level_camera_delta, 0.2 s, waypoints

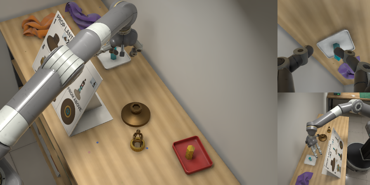R -10 1291 1297, 2 97 25, -100 0 9, 45, tips 0 -35 176, 30 125 157, 0 33 178, -30 125 157. Camera 1414, 3 77 64, 100 -4 0

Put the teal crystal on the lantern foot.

R473501546504496499501t500500500i500500500m500500500r500500500
